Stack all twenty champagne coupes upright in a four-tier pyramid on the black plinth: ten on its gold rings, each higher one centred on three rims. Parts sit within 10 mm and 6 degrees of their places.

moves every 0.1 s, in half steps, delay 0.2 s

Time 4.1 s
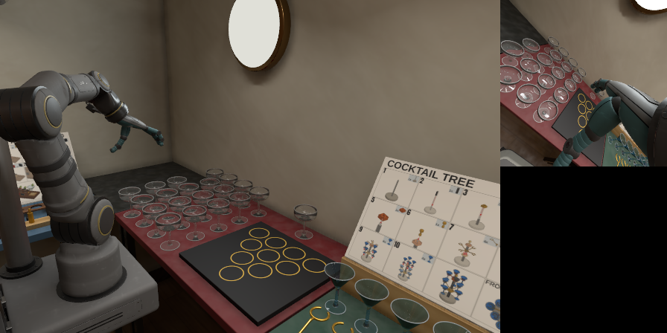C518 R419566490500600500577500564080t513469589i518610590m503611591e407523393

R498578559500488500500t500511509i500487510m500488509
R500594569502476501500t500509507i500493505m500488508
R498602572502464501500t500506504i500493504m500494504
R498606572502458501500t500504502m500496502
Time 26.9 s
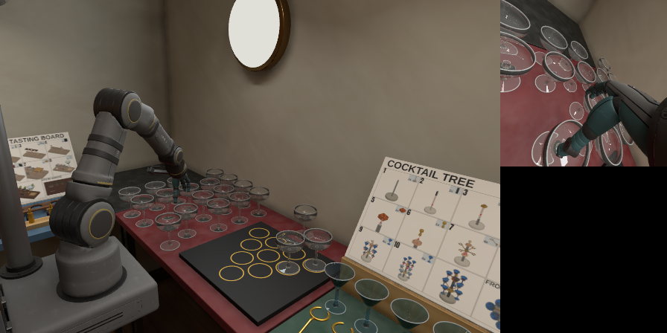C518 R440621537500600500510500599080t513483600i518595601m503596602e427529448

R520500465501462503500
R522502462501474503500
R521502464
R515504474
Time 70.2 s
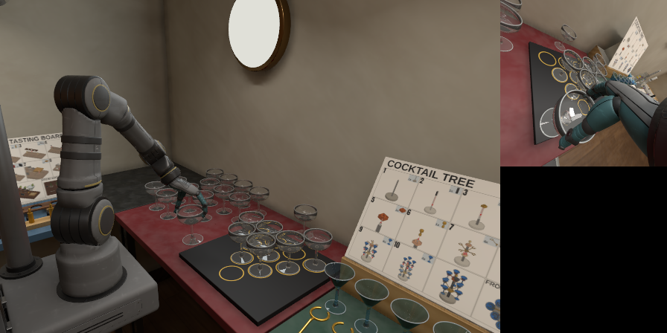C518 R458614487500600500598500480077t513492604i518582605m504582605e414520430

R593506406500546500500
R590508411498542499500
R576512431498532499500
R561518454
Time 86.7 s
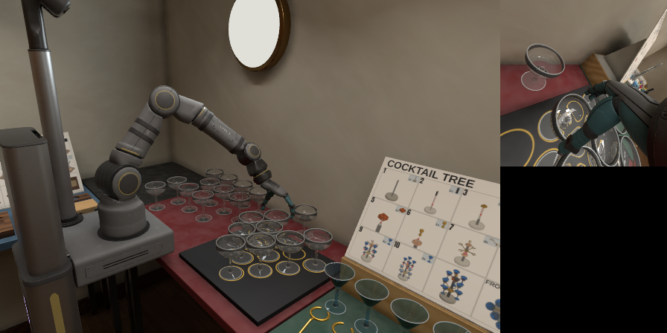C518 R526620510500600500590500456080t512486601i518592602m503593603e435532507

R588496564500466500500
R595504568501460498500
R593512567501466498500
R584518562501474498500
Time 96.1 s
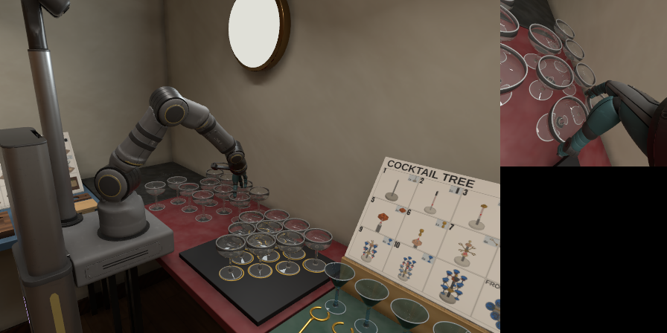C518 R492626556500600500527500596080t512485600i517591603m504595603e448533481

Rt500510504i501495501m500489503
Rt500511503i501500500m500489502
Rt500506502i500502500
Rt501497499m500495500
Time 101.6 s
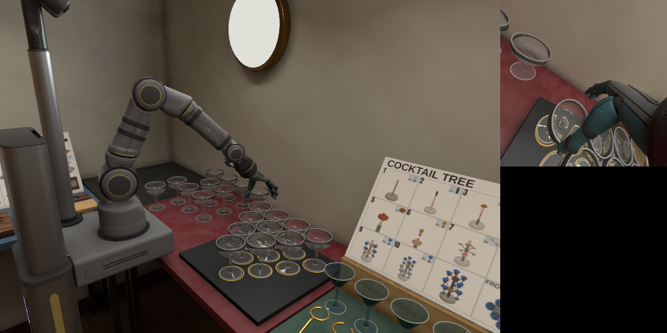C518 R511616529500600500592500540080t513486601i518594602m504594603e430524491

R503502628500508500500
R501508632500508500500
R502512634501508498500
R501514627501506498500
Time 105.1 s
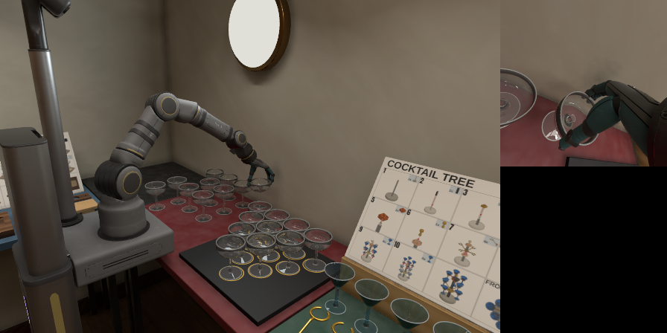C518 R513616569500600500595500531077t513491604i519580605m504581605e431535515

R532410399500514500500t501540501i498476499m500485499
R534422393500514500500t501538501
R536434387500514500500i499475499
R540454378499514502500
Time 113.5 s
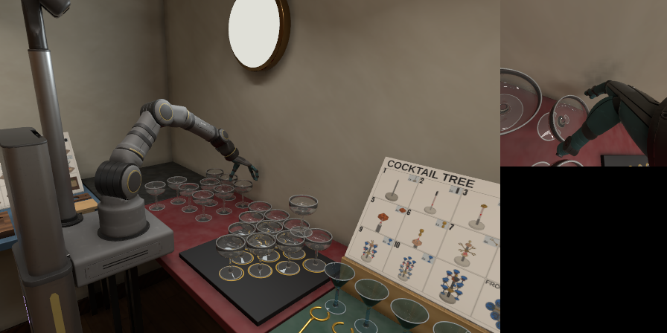C518 R495626593500600500597500525080t513484601i517592603m503595602e425546529

Rt500512503i501498501m500488502
Rt500502501m500501500
Rt500514504i500493502m500501500
Rt500524503i499481503m500497500
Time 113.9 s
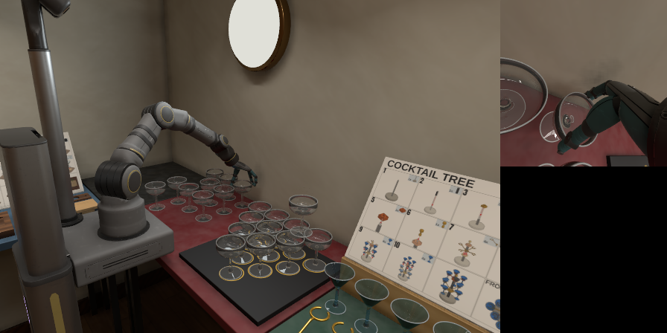C518 R495630593500600500597500525080t513489603i518586605m503584605e425548531

Rt501536502i499475503m500490500
hold
R503498499t502538501i499471499m500489500
R503488499
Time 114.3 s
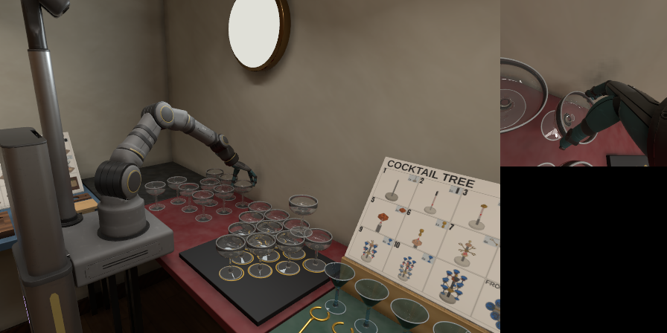C518 R495630593500600500597500525078t512493604i518584606m503584605e425548531

R501468498
R501444498i499476500
R501418489501502498500t502536502i499477501
R505394475500510500500t502534502i499478501
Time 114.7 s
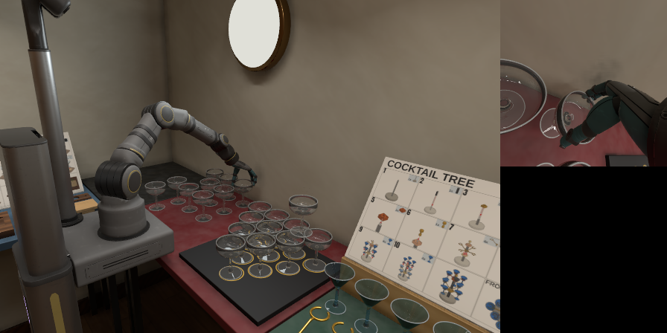C518 R495628593500600500597500525076t513493604i518581605m503583605e425546529

R508384458500518500500
R511386440500524500500i499475501
R515404421500526500500t501536501
R519428398500528500500i498474500
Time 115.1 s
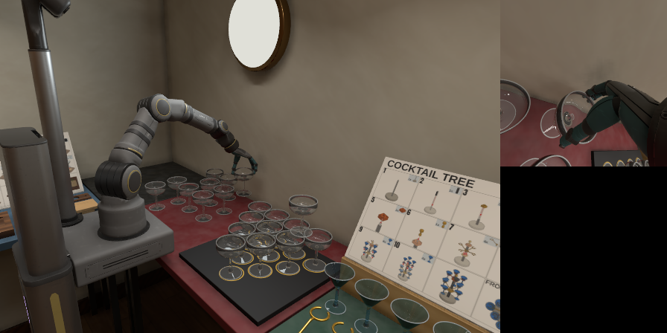C518 R495610589500600500598500519077t513493604i518582605m503583605e422537523

R523450379499530502500
R522468368499530502500
R523478363499530502500
R524486362498530499500
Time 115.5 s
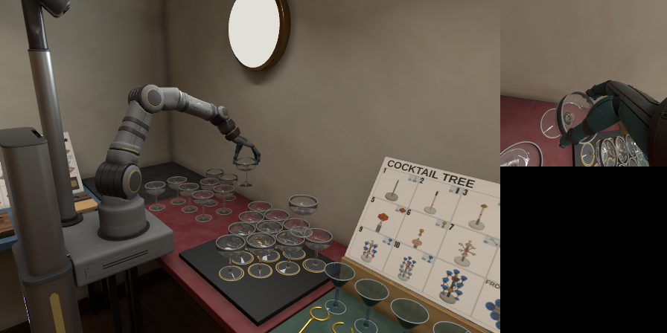C518 R498598572500600501600500502076t513494604i517582605m502583605e419529512

R524488360498532499500
R524488360497532501500
R524488362499530502500
R525488363499530502500t501535501m502489500
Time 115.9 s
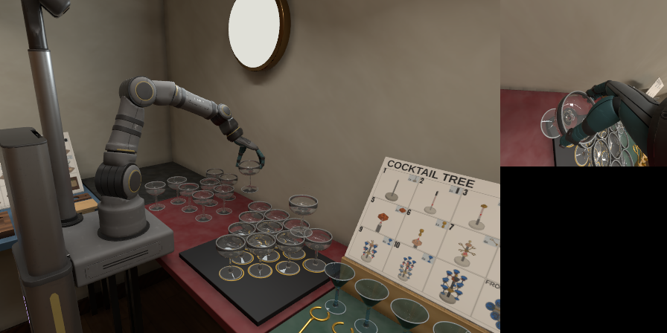C518 R502596551500600501599500487076t513494604i517582605m502583605e418525504

R525490363500530500500
R525490363500530500500
R523488363500530500500
R523488363497530501500
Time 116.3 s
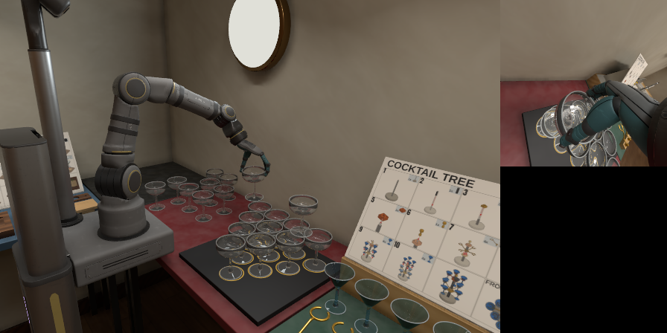C518 R506594524500600501594500467076t513493604i517582605m503583605e417521492

R523488363497530501500t500534502m501489501
R524490364497530501500
R525490367500530500500
R525492371500528500500
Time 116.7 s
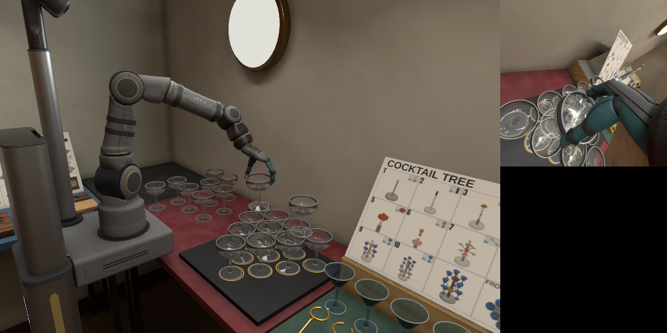C518 R510592504500600500588500453076t513493604i517582605m503583605e416520486

R524496389500522500500
R523504414498514499500
R525516448
R527526476
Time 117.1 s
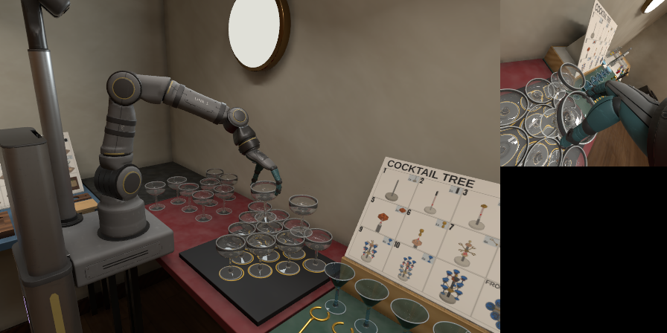C518 R514591482500600501579501439077t512493604i517582605m503583606e417520485

R524526495
R515518502
R506508501500500500500
hold
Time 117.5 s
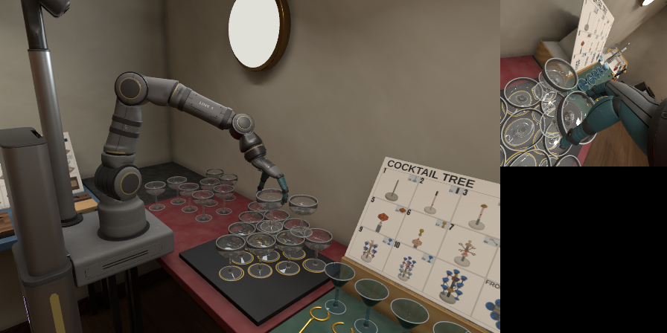C518 R518594475500600500577500436077t512493604i517582605m503583606e422521489

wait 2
R502498501t502534502i499473500
R502500501
R507508504497500505500
R510518506494500510500
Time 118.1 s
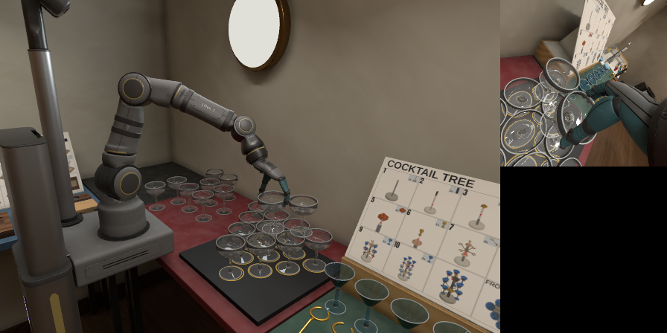C518 R519595475500600500577500436077t513493604i518582605m503583606e423522490

R511524504
R510524503t501525503i499480501m501492500
R504516500499500502500t500508502i499493501m500497500
R502508501t500499500i500501500m500501500
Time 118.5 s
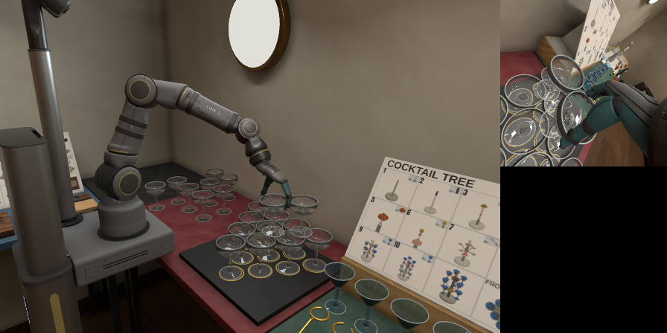C518 R520598476496600497577502436077t513493604i518582605m503583606e426523494

Rt500499499
Rt500499499i500502500m500502500
Rt500499499i500502500m500503500
Rt500494497i500505499m500507499
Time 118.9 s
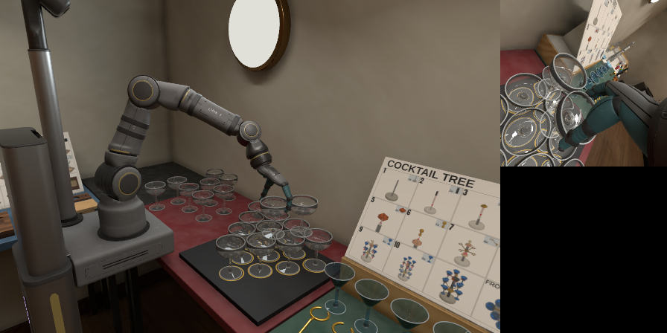C518 R520600476495600497577502436080t513490603i518584605m503584606e428524495

Ri500509497m500508498
Rt500496498
Rt499500500i500504498
R500494500t500501501
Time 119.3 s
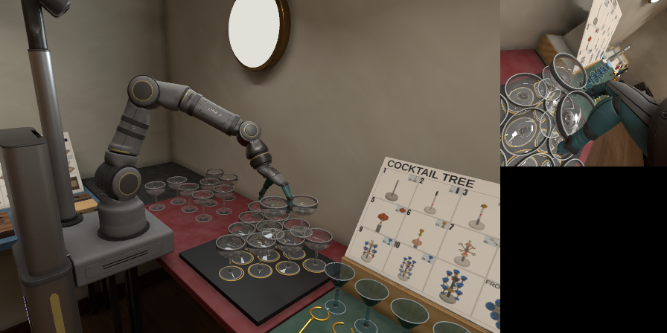C518 R520600476495600497577502436080t513485601i518592603m503592604e428524495

R498468499503500495500
R497440501506500490500
R492422507506496490500
R486422520503492495500t500498499i500502499m500503498
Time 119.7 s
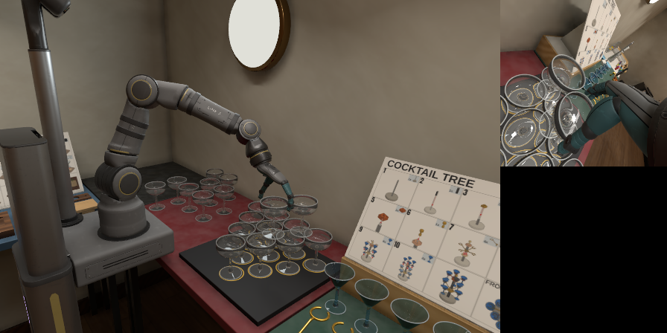C518 R520597476497600498577501436080t513486601i518593602m503593604e427524494

R473438544501486498500
R457456568500482500500
R442476589500476500500t500499499
R432490604499474502500
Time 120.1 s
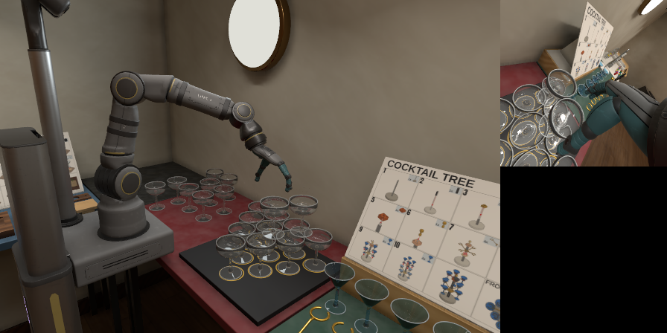C518 R516584482501600500581500442080t513484601i518594601m503595602e417520484

R428506611501472503500
R425516612501472503500
R424530609502472501500
R425538607500472500500
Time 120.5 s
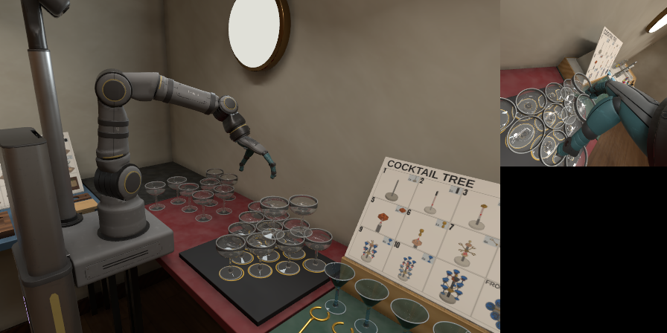C518 R504584500500600500590500456080t513484600i518595601m503596602e411519474

R424546606500472500500
R425548604499472502500
R424550602501472503500
R425550600501472503500
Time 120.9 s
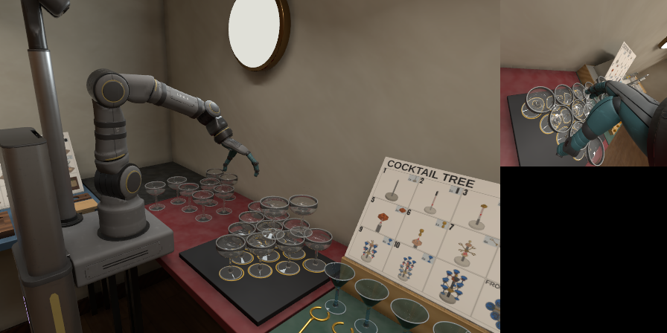C518 R490591519501600500596499471080t513484600i518595601m503596602e410519473

R423550599502472501500
R420550600502472501500
R419550599502474501500
R419552599502472501500
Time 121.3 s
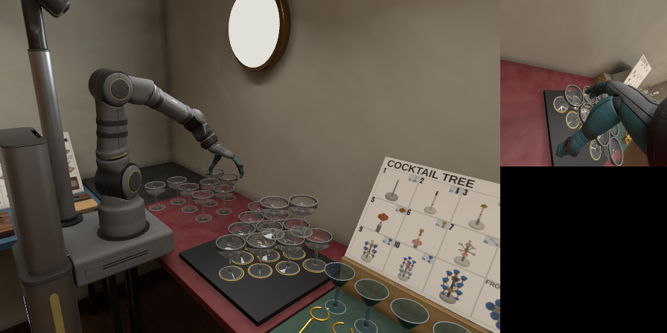C518 R477600536500600500599499487080t513484600i518595601m503596602e410519478

R420554597502472501500
R423554592502472501500
R433556577501478503500
R449558558499484502500
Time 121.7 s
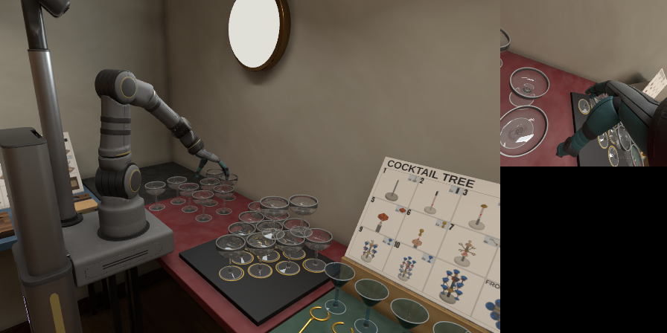C518 R463609553500600500600500504080t513484600i518595601m503596602e410520488

R471560534e493514556
R489556515e494512547
R498540503
hold
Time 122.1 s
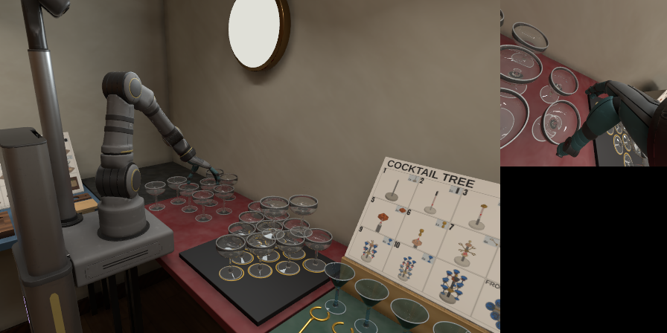C518 R456619561500600499599500511080t513484600i518595601m503596602e410522499

hold
hold
hold
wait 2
R502498501
